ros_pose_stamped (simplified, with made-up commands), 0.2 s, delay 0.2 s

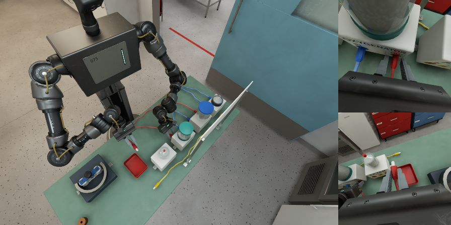R 464 -123 241, 72 1 -70, 1 -100 0, 16. L 499 135 48, 56 7 -83, 12 -99 0, 32. Base. Camera 767 -183 1077, -35 36 -87, 64 77 6
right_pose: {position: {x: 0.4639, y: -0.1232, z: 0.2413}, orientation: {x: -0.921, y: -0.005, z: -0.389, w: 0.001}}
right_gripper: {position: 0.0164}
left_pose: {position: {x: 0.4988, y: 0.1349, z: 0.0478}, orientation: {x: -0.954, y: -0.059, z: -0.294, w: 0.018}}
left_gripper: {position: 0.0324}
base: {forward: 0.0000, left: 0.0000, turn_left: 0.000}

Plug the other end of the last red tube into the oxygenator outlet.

right_pose: {position: {x: 0.4629, y: -0.0687, z: 0.2329}, orientation: {x: -0.921, y: -0.081, z: -0.380, w: 0.034}}
right_gripper: {position: 0.0000}
left_pose: {position: {x: 0.4773, y: 0.1370, z: 0.0836}, orientation: {x: -0.954, y: -0.035, z: -0.296, w: 0.013}}
base: {forward: 0.0001, left: 0.0000, turn_left: 0.000}
